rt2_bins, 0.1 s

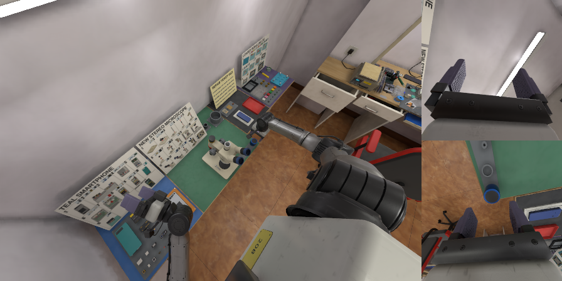R 286 -588 154, 0 1 -100, 100 -2 0, 64. L 425 89 458, 94 31 16, -25 28 93, 94. Base. Camera 203 -47 972, 31 -34 -89, -74 -68 0

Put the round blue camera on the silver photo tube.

0 127 125 113 127 127 131 81 128 128 128 128 128 128 1 128 128 128
